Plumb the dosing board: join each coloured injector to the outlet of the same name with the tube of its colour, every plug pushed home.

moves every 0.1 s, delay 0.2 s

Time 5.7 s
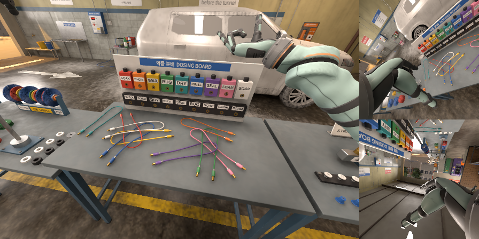C535 R542504357483435574408538512061t513489603i513589604m505537562e619560282 L435501309500600500517500401061t513511603i513411604m505464563e398500241 E490527

R527575485456502500500e511517480
R528566480462502496500e510514481
R527556476467500495500e508511483
R524546473472498495500e508508483
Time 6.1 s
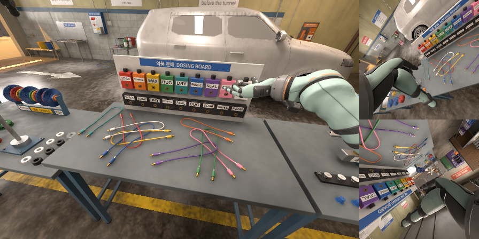C535 R556547356489510599406530486061t513489603i513589604m505537562e625570273 L435501309500600500517500401061t513511603i513411604m505464563e398500241 E490527

R520536472477498495500e507505484
R516527474481498495500e505504488
R513519478485498496500e504502491
R509514483489498497500e503501493
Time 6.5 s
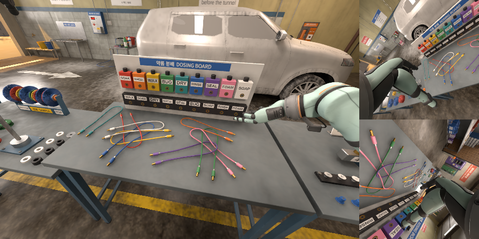C535 R565566346488544589408528474061t513489603i513589604m505537562e628574265 L435500309500600500517500401061t513511603i513411604m505464563e398500241 E490527

R505508489493498498500e502500496
R502502494
hold
hold
